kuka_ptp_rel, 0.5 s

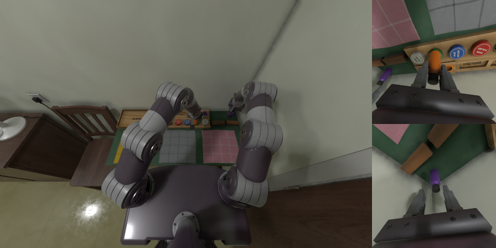R joints 15 51 22 70 -24 17 40, 596 -356 116, 32 -20 -93, 54 84 0, 45. L joints -31 51 15 86 -23 8 30, 516 -74 113, 34 -14 -93, 40 92 0, 30. Torso joints 785. Base. Head 0 58. Camera 14 -2 846, 53 0 -85, 0 -100 0

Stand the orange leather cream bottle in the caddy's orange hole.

R: PTP_REL {A1 0.03, A2 -0.03, A3 0.00, A4 0.05, A5 0.03, A6 -0.04, A7 -0.05}
L: PTP_REL {A1 6.39, A2 13.52, A3 -9.81, A4 -15.47, A5 13.36, A6 11.25, A7 -13.32}
L: GRIP(27.9)
